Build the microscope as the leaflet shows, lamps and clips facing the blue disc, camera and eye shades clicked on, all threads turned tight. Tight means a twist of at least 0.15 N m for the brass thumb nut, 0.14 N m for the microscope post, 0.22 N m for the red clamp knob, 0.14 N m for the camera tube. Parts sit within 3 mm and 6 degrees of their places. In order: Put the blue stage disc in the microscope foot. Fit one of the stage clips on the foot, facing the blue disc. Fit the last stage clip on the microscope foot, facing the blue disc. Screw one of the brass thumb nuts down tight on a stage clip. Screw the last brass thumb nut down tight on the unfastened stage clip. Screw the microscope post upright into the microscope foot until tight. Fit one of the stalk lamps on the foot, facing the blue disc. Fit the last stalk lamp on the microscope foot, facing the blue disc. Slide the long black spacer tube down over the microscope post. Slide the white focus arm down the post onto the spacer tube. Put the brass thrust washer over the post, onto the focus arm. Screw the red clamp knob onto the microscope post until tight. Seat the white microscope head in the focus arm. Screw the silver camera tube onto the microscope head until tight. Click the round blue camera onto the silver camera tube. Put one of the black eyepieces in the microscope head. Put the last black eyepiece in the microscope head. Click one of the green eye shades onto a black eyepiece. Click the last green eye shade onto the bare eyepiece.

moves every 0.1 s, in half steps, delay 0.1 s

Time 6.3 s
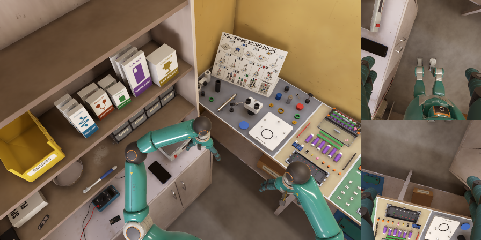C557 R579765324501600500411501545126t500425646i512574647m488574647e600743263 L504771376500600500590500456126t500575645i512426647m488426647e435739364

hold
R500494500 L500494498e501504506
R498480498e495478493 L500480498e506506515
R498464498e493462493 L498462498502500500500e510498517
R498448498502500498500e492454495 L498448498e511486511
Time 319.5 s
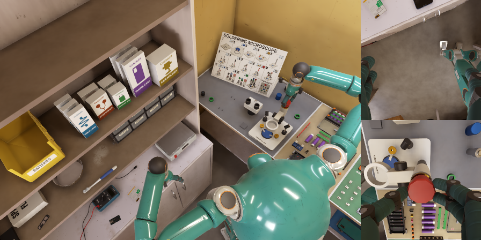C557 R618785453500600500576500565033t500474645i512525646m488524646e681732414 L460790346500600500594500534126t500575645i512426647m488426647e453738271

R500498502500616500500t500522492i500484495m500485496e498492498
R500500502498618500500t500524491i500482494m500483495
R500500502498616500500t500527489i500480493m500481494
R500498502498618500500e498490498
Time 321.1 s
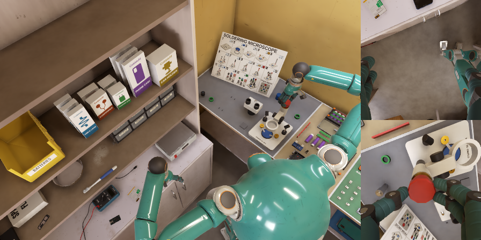C557 R619786453500600500407500463033t500474645i512525647m488524646e681728413 L460790346500600500594500534126t500575645i512426647m488426647e454738271

R500500498500608500500t500521493m500484495
R500498498500568500500t500518494i500485495m500486496
R500498500500524500500
hold
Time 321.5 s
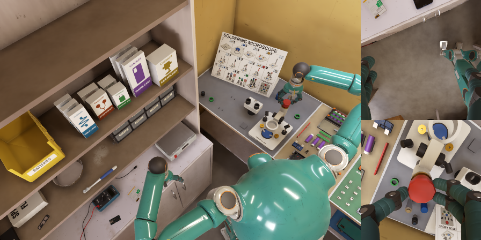C557 R619786453500600500403500524033t500474645i512525647m488524646e681727412 L460790346500600500594500534126t500575645i512426647m488426647e453738271

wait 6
Rt500509497i500492498m500493498
R500496500500496500500t500500501i500499500m500499500
R500496500500492500500t500499500i500501500m500501500
R500498500500486500500t500498500i500503500m500503500
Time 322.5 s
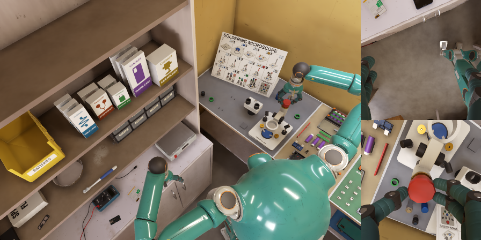C557 R619786453500600500403500524035t500473645i512526647m488525646e681727412 L460790346500600500594500534126t500575645i512426647m488426647e453738271

R500500500500476500500t500497500i500504500m500504500
R500500500500462500500t500497500m500504500e498496500
R500500500500432500500i500503500
R500500500500402502500t500498500m500502500
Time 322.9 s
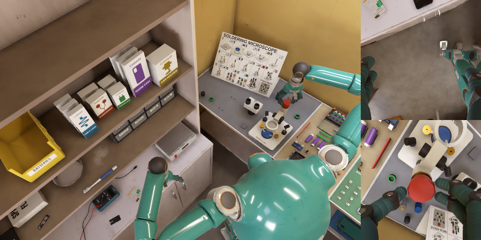C557 R619785453500600500400500505042t500470646i512529647m488529647e681727412 L460790346500600500594500534126t500575645i512426647m488426647e453738271

R500500500500386500500
R500500500502384500500m500501500
R498500500502384500500e500500500
R500500500502384500500
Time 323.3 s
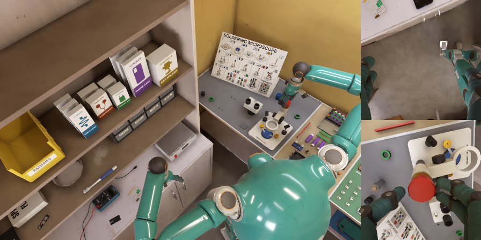C557 R619785453500600500426500433045t500468646i512531647m488530647e681728413 L460790346500600500594500534126t500575645i512426647m488426647e453738271

R500498500502386502500
R500500500500384500500
R500500500500382500500
R498500500502382500500e498500502
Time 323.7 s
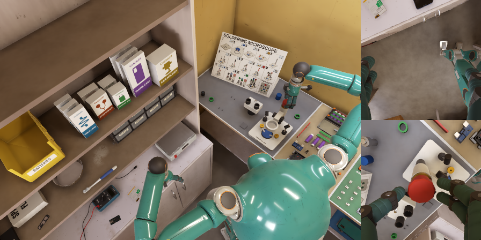C557 R619785453500600500502500400045t500468646i512531647m488531647e681729413 L460790346500600500594500534126t500575645i512426647m488426647e453738271

R500500500502384500500
R500498500502384500500
R500500500500384500500
R498500498500384500500
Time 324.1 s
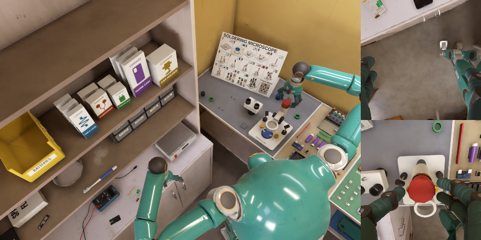C557 R619785453500600500578500437045t500468646i512531647m488531647e681730413 L460790346500600500594500534126t500575645i512426647m488426647e453738271

R498500498500386502500e500500500
R500500500502384502500
R502498500502384502500
R502500498502384500500
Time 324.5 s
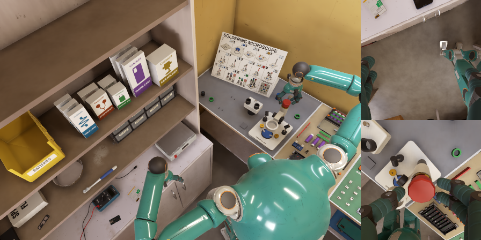C557 R618785453500600500598500518045t500468646i512531647m488531647e681731413 L460790346500600500594500534126t500575645i512426647m488426647e453738271

R500500500502384500500
R500500500502384500500e500500500
R500500500500384500500
R500500500500384500500
